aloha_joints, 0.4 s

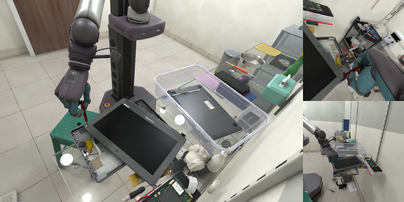R joints 66 56 24 64 -37 25 24, 506 -564 91, 7 -2 -100, 58 -81 5, 1, tips 18 34 107, 19 55 108, 7 45 63, -11 44 56, -22 42 51. Torso joints 692. Camera 878 -664 503, -48 53 -70, 65 75 12
[1.157, 0.984, 0.427, 1.119, -0.641, 0.430, 0.420, 0.01, 0.018, 0.034, 0.107, 0.019, 0.055, 0.108, 0.007, 0.045, 0.063, -0.011, 0.044, 0.056, -0.022, 0.042, 0.051, 0.692]

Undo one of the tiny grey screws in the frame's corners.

[0.732, 1.007, -0.124, 0.990, -0.621, 0.747, 1.300, 0.00, 0.018, 0.040, 0.104, 0.020, 0.050, 0.105, 0.007, 0.045, 0.063, -0.011, 0.044, 0.056, -0.022, 0.042, 0.051, 0.692]
